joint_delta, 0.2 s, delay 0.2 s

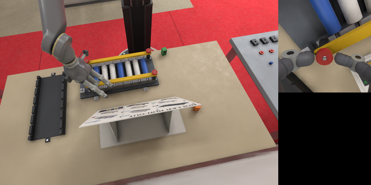R joints 56 57 35 87 -52 56 -85, 588 -324 943, 2 3 -100, 48 88 4, 33, tips 0 -29 158, 30 124 157, 0 27 161, -30 124 157. Torso joints 881. Base. Camera 988 -84 1594, -44 2 -90, 11 99 -3

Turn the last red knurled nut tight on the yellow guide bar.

R489499488499506496545485t500506500i500500500m500493499r500500500 B500500500
